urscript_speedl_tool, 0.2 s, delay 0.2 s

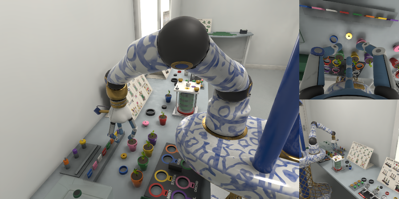R -121 478 565, 0 100 -1, 62 1 78, 42, tips 0 -29 146, 25 14 147, -25 15 147. Base. Camera 602, -1 48 88, 100 2 0

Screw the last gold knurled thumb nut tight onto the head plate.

speedl(in_tool([-0.003, -0.003, 0.061, 0.00, 0.00, 0.00]), a=5)
rq_move(180)
set_thumb([0.000, 0.000, 0.000])
set_index([0.000, 0.000, 0.000])
set_middle([0.000, 0.000, 0.000])
set_base([0.000, 0.000, 0.00])
